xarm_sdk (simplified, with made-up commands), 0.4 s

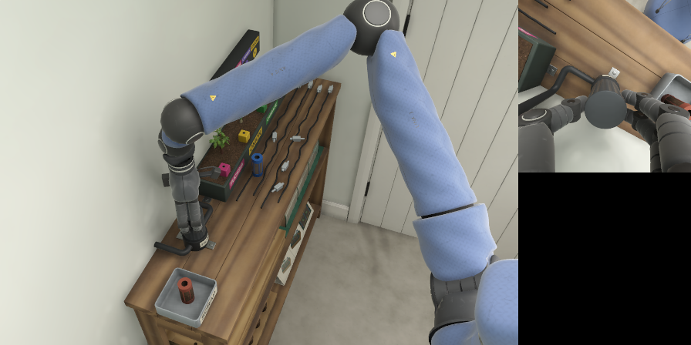R 706 -395 113, -1 0 -100, -34 94 0, 47, tips 0 -36 176, 15 34 178, -15 34 177. Base. Camera 361 301 1081, 16 -66 -73, -97 -23 -1
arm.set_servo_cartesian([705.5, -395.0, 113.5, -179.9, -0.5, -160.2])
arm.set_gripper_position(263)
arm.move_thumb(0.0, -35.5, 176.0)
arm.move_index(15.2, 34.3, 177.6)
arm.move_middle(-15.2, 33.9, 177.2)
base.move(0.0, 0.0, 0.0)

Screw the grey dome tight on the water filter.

arm.set_servo_cartesian([704.6, -394.6, 112.8, -179.8, -0.4, -204.5])
arm.set_gripper_position(180)
arm.move_thumb(0.0, -6.4, 166.0)
arm.move_index(15.2, 11.3, 171.5)
arm.move_middle(-15.2, 11.9, 171.2)
